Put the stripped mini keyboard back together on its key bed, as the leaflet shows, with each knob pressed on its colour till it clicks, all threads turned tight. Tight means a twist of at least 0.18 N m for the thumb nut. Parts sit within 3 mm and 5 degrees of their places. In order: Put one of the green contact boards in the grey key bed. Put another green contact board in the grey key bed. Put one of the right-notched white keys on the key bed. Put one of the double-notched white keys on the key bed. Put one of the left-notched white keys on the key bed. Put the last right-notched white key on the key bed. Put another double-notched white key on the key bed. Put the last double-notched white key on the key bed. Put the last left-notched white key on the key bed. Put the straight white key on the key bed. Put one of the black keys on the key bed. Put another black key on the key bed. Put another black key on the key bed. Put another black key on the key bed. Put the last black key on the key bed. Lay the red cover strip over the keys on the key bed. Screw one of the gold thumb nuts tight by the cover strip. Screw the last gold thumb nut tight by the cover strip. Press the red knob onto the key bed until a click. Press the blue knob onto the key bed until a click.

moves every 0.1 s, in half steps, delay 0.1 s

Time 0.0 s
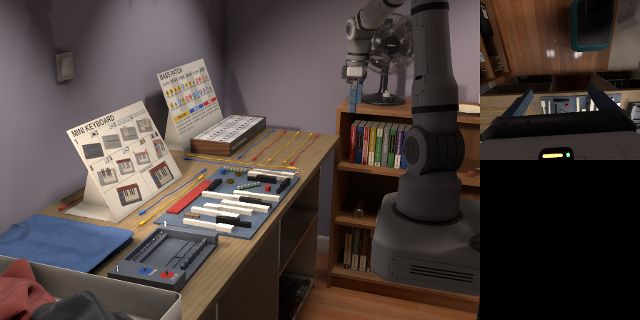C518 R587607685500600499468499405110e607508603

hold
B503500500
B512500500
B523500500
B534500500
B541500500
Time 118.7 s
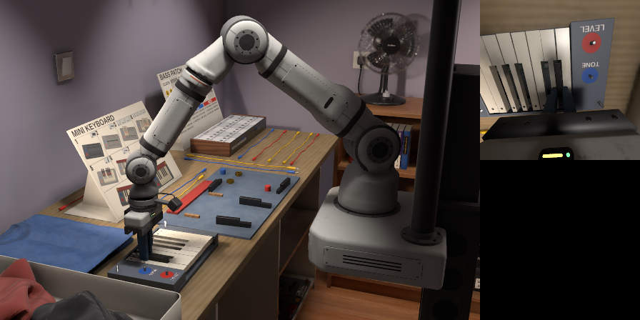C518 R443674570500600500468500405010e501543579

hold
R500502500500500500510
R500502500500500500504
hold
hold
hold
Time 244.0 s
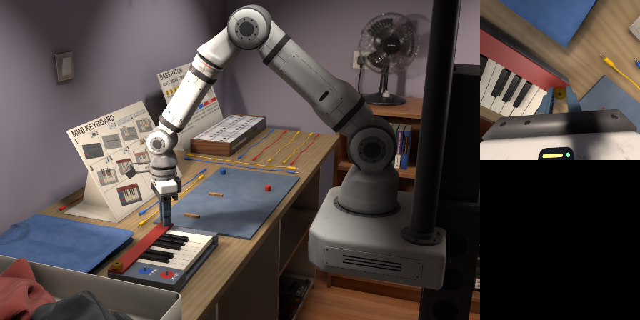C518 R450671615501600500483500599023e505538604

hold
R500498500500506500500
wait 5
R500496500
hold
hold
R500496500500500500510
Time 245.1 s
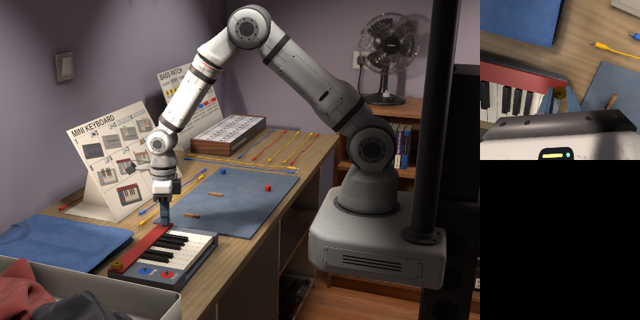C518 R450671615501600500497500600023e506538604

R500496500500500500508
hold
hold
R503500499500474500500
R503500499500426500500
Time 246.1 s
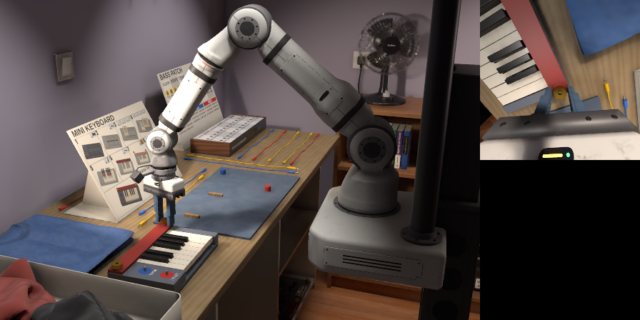C518 R450670614501600500409501542031e506538604

R500500500500374500500
R500500500500374500500
R500500500500374500500
R500500500500374500500
R500498500500374500500
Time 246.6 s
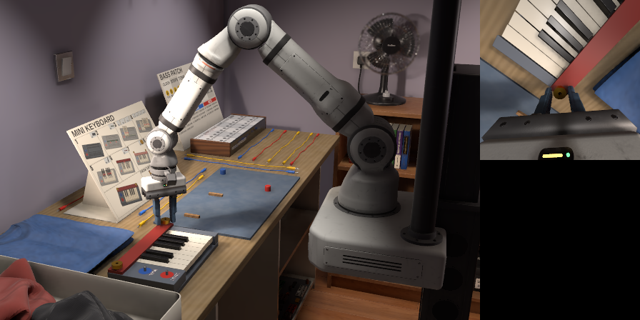C518 R449671614501600500429500429031e506538604

R502498501500374500500
R502500501500374500500
R500500500500374500500
R500500500500374500500
R500498500500376500500
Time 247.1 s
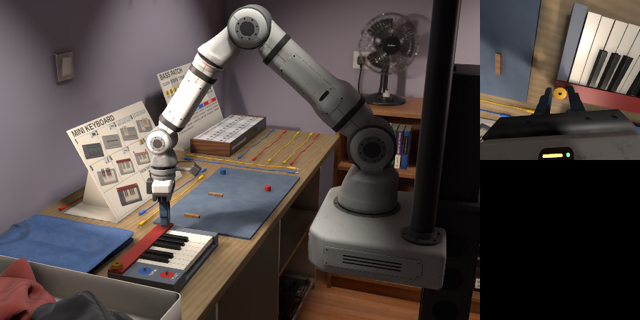C518 R450671615501600499521499402031e506538604

R500500500502376501500
R500500500502374501500
R501500498500374500500
R500498500500374500500
R500500500500374500500
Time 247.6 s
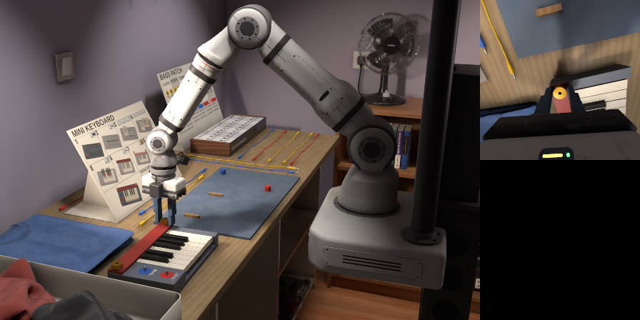C518 R449671614501600500597499475031e506538604

R500500500500374500500
R500500500500374500500
R500498500500390500500
R502498501500418500500
R500500500500452500469
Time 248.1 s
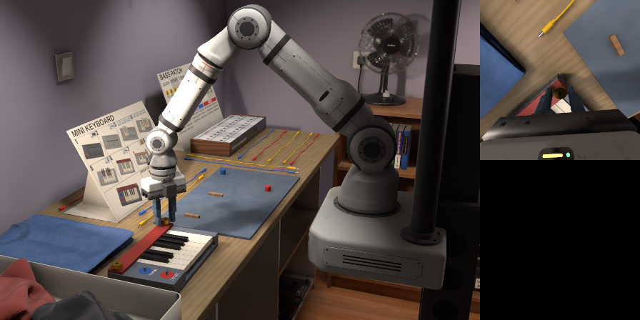C518 R450670614501600500572500570031e506538604

R500500500500478500500
R500500500
hold
hold
hold
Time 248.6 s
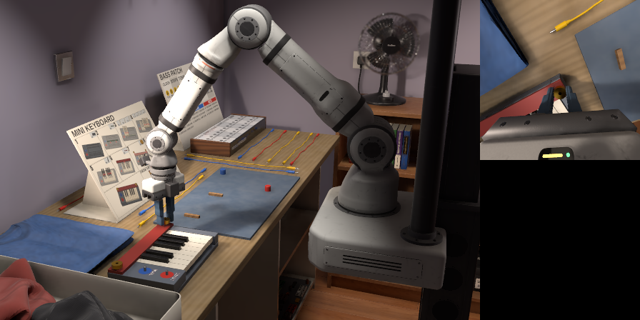C518 R450671615501600500568500573023e506538604

R500500500500526500500
R500500500500572500500
R500500500500606500500
R500500500500618500500
R500500500500620500500
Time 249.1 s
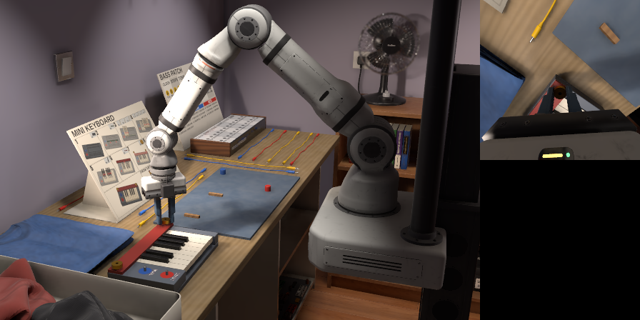C518 R450671615501600500598499519023e506538604

R500500500500620500500
R500500500500620500500
R500500500500620500500
R500500500500620500500
R500500500500620500500
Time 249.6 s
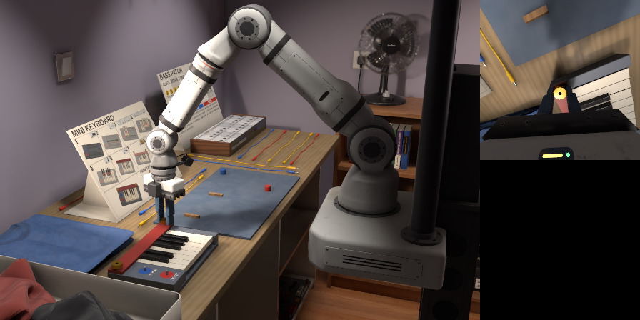C518 R450671615501600500557499418023e506538604

R500500500500620500500
R500500500500620500500
R500500500500620500500
R500500500500620500500
R500500500500620500500
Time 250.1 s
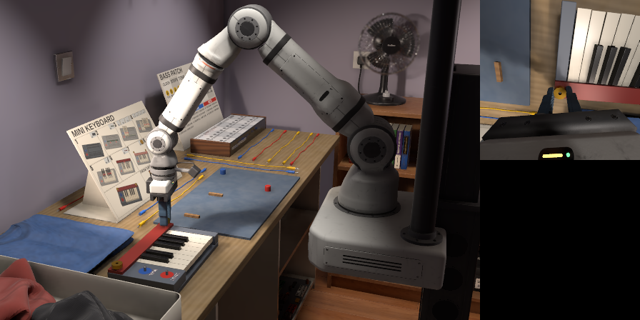C518 R450671615501600500466500406023e506538604

R500500500500620500500
R500500500500620500500
R500500500500620500500
R500500500500620500500
R500500500500620500500
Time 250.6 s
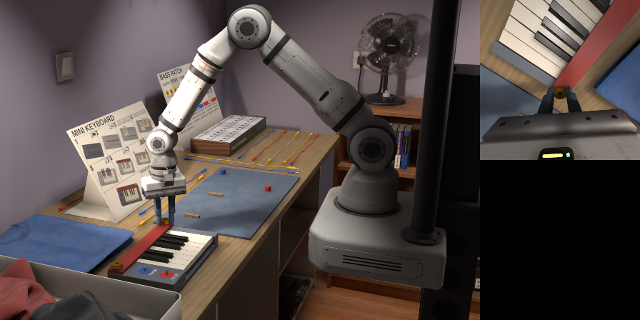C518 R450671614501600500401501484023e506538604

R500500500500620500500
R500500500500620500500
R500500500500620500500
R500500500500620500500
R500500500500620500500
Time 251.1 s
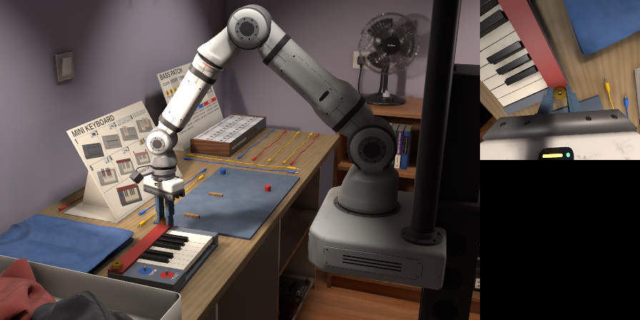C518 R450671615501600500446501584023e506538604

R500500500500620500500
R500500500500594500500
R500500500500550500500
hold
hold
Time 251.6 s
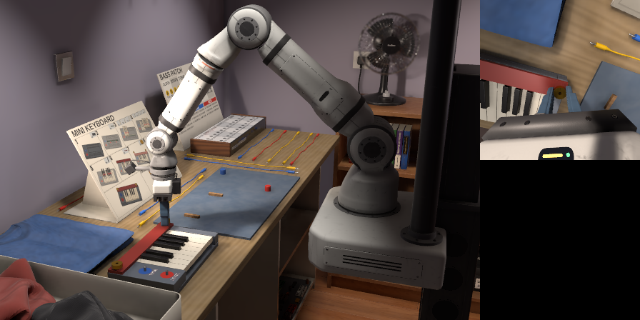C518 R450671615501600500497500600023e505538604

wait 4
R500502500
hold
hold
R500502500500500500510
R500502500500500500508
hold
hold
hold
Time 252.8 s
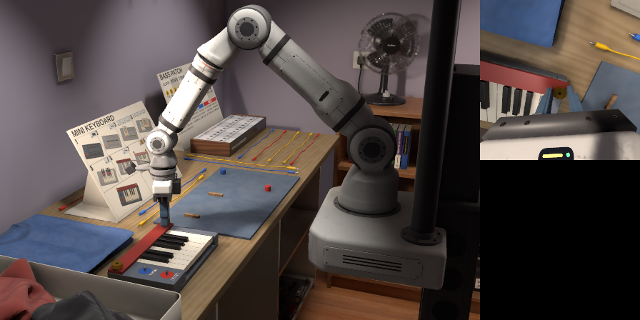C518 R449671615501600500496500600031e505539604

hold
R500498500500474500500
R500498500500426500500
R502500501500390500500
R503500499500376500500
